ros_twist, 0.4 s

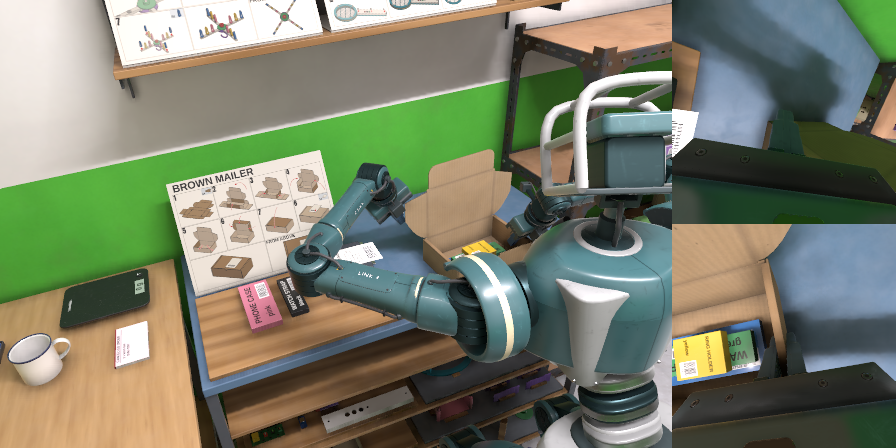R 434 -134 820, 50 6 -87, 13 -99 1, 9. L 535 155 905, 30 -44 -85, 12 -86 49, 0. Base. Camera -502 587 1630, 81 -20 -54, -29 -95 -8

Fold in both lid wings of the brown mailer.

right_twist: {linear: {x: 0.000, y: 0.000, z: 0.000}, angular: {x: 0.00, y: 0.00, z: 0.00}}
right_gripper: {position: 0.000}
left_twist: {linear: {x: -0.080, y: -0.032, z: -0.004}, angular: {x: 0.03, y: -0.32, z: 0.17}}
left_gripper: {position: 0.000}
cmd_vel: {linear: {x: 0.000, y: 0.000}, angular: {z: 0.000}}
